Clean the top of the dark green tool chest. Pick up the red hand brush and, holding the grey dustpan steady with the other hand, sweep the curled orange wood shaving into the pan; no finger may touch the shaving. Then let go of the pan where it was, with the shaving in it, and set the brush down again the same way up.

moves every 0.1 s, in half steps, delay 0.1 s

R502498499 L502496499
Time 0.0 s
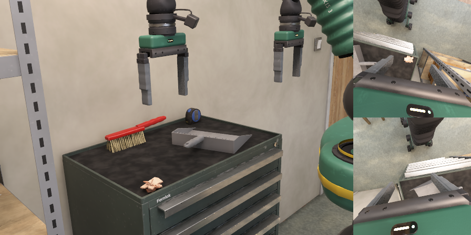C516 R586556542500600500430500429110e640465489 L489550463500600500430500429110e555470422

B503498500
B511494499
B522488497
B533482496
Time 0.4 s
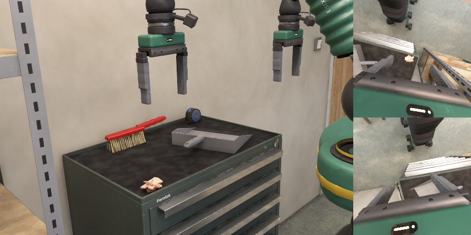C516 R584555547500600501430501429110e638465495 L487550469500600501430501429110e553470428

B542477495
B549473495
L505498509 B553471494
B555470494
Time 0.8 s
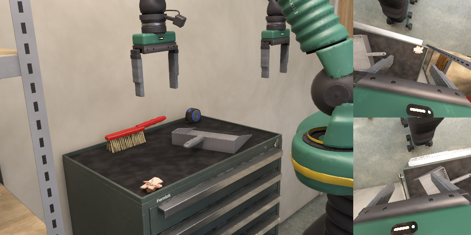C516 R580557571500600500429500430110e633465517 L481550494500600500429500430110e547470452

B555471494
B552473494
B546476494
B539479495
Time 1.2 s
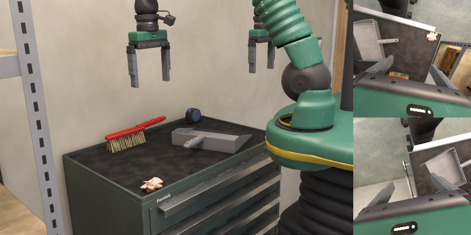C516 R574557599500600499427500431110e627465542 L474551524500600500427500431110e539470477

R504494491 B530484497
B519489498
B508495499
hold
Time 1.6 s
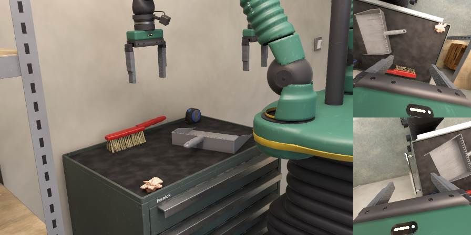C516 R573557608500600499427500432110e625465551 L473551533500600499427500432110e537470488

hold
hold
hold
hold
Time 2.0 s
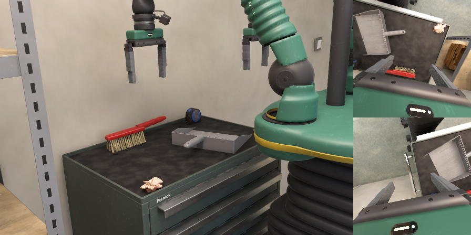C516 R573556605500600500427500432110e625465551 L472550531500600500427500432110e537470488

hold
hold
hold
hold
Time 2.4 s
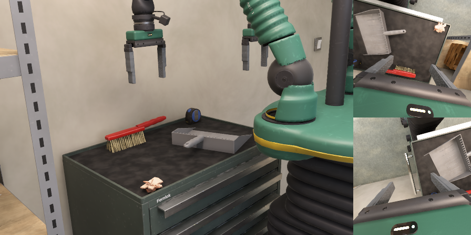C516 R573556606500600500427500432110e625465552 L473550532500600500427500432110e537470488

hold
L499508514500486500497
L496520533500472500490
L496534551500456500500
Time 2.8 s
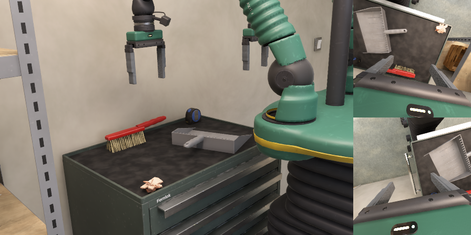C516 R573556606500600500427500432110e625465552 L472553535500600500434500425100e535472490

L494542564501446502494
L492548570501440502500
L491548571503438501494
L491548571503438501500
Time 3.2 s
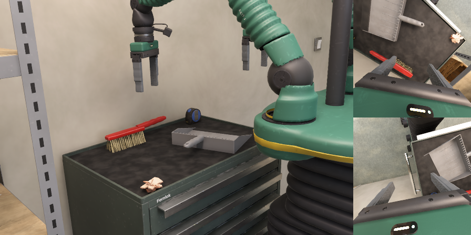C516 R573556606500600500427500432110e625465551 L469564551500600500476500403088e530478500

L492548570503438501493
L492548570501436502500
L491548571501436502494
L491548571503438501500
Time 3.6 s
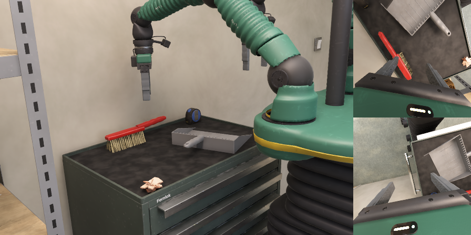C516 R573556606500600500427500432110e625465551 L467575566500600500522500402075e525489512

L491548571503438501494
L491546568504440502500
L492544565502442503497
L496534551501454502500
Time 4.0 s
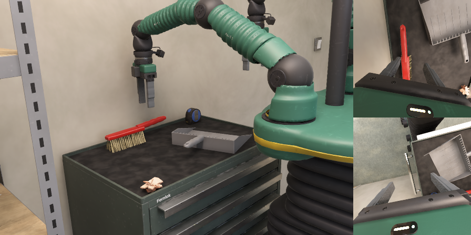C516 R573556606500600500427500432110e625465551 L466584579499600501557501418066e522505523

L497522534503468501500
L498510515503484501500
L499500503
hold
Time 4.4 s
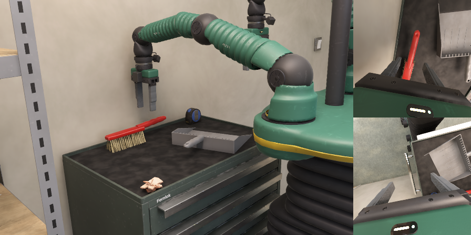C516 R573556606500600500427500432110e625465551 L465588583499600501568501427066e520513526

hold
hold
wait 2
L504494495
hold
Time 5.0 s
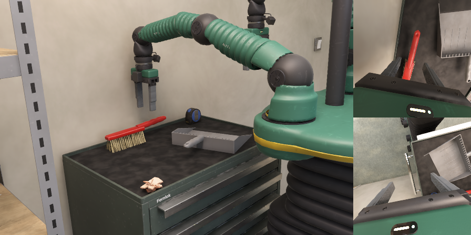C516 R573556606500600500427500432110e625465551 L465587583499600501568502427066e520512526

hold
hold
hold
L500518500500500500494
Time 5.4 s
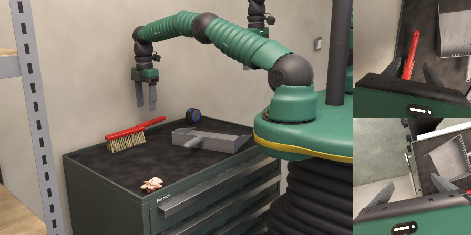C516 R573556606500600500427500432110e625465551 L465587583499600501568502427066e520512526

L501538502500500500487
L499556503
L499564503500500500497
L501560502
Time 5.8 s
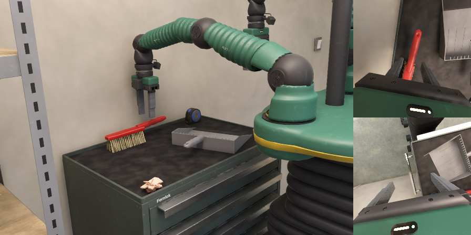C516 R573556606500600500427500432110e625465551 L465598584499600501568501427050e519518528

L502548499
L502536499
L502524499
L501512497
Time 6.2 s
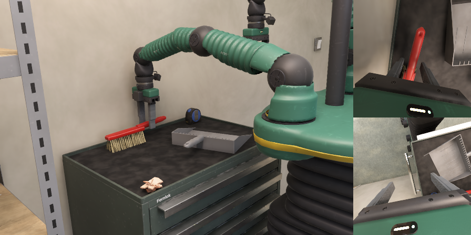C516 R573556606500600500427500432110e625465551 L464608585499600501568501427050e518522529

L502502496501500502497
hold
hold
hold
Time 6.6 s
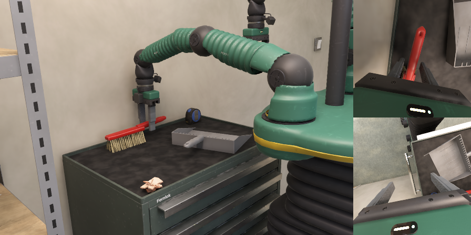C516 R573556606500600500427500432110e625465551 L464608584499600501568502427047e519521529

L502496499500500500460
L502498499500500500460
L502498496500500500467
hold
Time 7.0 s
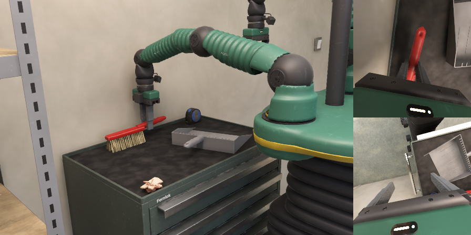C516 R573556606500600500427500432110e625465551 L464608585499600501568502427022e519521529

hold
hold
L501488497
L501474497
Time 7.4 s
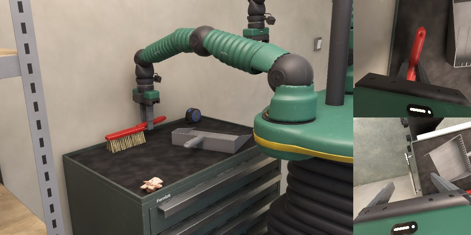C516 R573556606500600500427500432110e625465551 L464607585499600501568502427021e519521528

L502454496
L507438491
L508434490
L509446492
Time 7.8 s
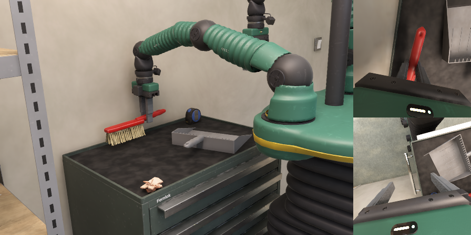C516 R573556606500600500427500432110e625465551 L465597584499600502568502427021e520515527

L506466494
hold
hold
hold
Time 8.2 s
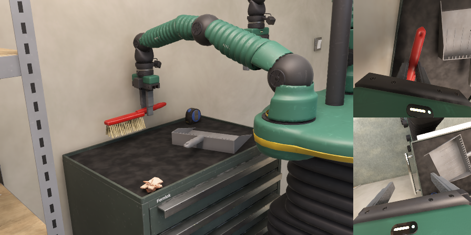C516 R573556606500600500427500432110e625465551 L465593584499600501568502427021e520513527

hold
hold
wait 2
L505494497498500501500
hold
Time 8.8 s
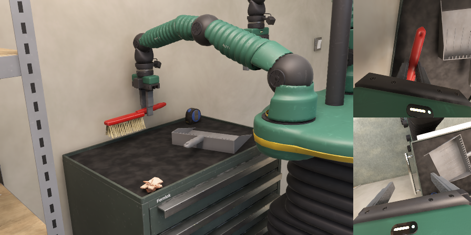C516 R573556606500600500427500432110e625465551 L465593584499600501568502427021e520513527

hold
hold
L504494475498508501500
R500498496500502500500 L506494448497518502500
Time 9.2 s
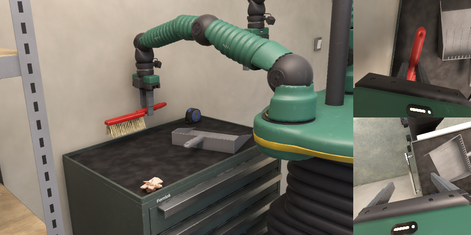C516 R573556606500600500427500432110e625465551 L466593582499600501567501425021e521511526

R489504481500508500500 L509492418496528500500
R474512464500516500493 L513490400494534501500
R455522448500526500500 L513488388494536501500
R441530435501532502492 L512490386493538500500
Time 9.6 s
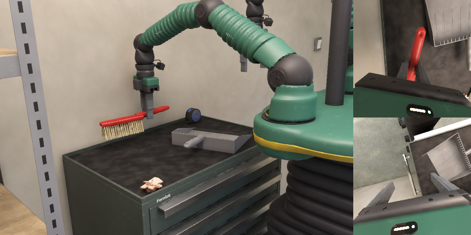C516 R568559600501600500420500441103e623465551 L467592563498600499547500412021e524494517

R432534429501536502500 L513492388493538500500
R431536427500538500495 L513492388491538501500
R432536429500540500500 L513492388491538501500
R434536428501538502495 L511492389491538501500
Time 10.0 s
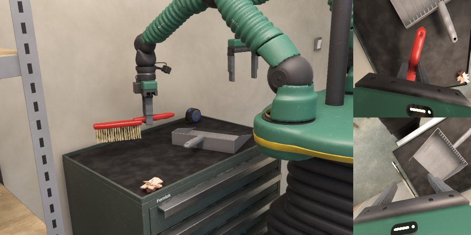C516 R555567587501600500408501461093e616467551 L469592543497600496524496403021e527483505

R434534428499538503500 L512492391493538500500
R434534428499538503494 L514494390494538501500
R434536428501540502500 L512498391494538501500
R440534433501536502500 L512500398492536502500
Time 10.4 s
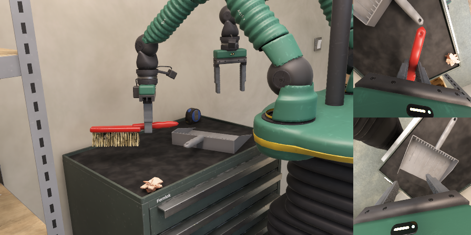C516 R539576570501600500400501492082e605471550 L472592517495600493491492401021e531475494

R462520460499522503500e467518503 L508498435494522501500
R487504487e492508518 L505496476
R504498502499502503500e505502527 L504494500
R508498505498502501496e505504527
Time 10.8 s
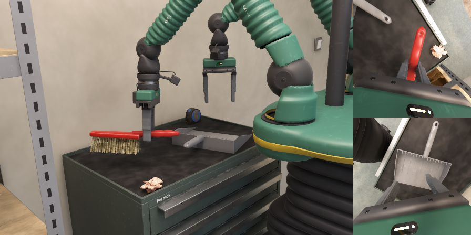C516 R533579564500600500400500502082e601473552 L472592508495599491482490402021e532473491

R489506486498510501500e487512517 L506498475498510501500
R459520454500524500495e458526499 L509502429498526501500
R438530430501534502500e439536487 L511506396497536502500
R431536422503538501500e435544492 L509506385494538501500
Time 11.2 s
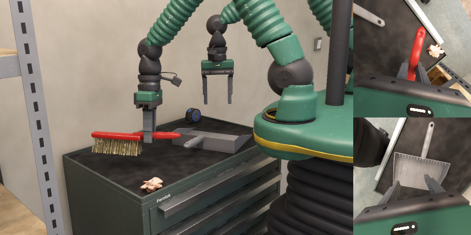C516 R526583557500600500401501517073e595478553 L474593497493599490466488407021e533471485

R449526442501530502500e452538505 L508504416496528500500
R478512474e479522515 L506500464
Re497510523 L505494497
R493504492498508501495 L509494483497508502500
